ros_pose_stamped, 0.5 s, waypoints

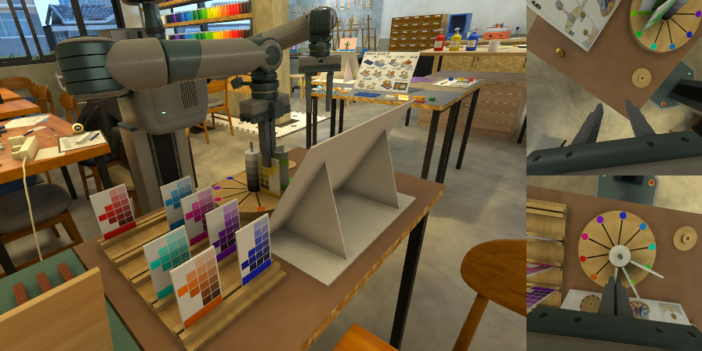R 582 -30 128, 0 1 -100, 1 100 1, 3. L 502 305 190, 0 0 -100, -72 -70 0, 52. Base. Camera 1090 -546 431, -65 63 -43, 71 70 -6
right_pose: {position: {x: 0.5820, y: -0.0299, z: 0.1281}, orientation: {x: -0.005, y: -1.000, z: -0.003, w: 0.001}}
right_gripper: {position: 0.0028}
left_pose: {position: {x: 0.5024, y: 0.3046, z: 0.1900}, orientation: {x: 0.921, y: -0.389, z: -0.001, w: 0.000}}
left_gripper: {position: 0.0518}
base: {forward: 0.0000, left: 0.0000, turn_left: 0.000}

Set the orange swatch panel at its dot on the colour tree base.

right_pose: {position: {x: 0.5820, y: -0.0299, z: 0.1321}, orientation: {x: -0.013, y: -1.000, z: 0.001, w: 0.004}}
right_gripper: {position: 0.0178}
left_pose: {position: {x: 0.5028, y: 0.3040, z: 0.1899}, orientation: {x: 0.921, y: -0.389, z: -0.001, w: 0.001}}
base: {forward: -0.0002, left: -0.0002, turn_left: -0.001}
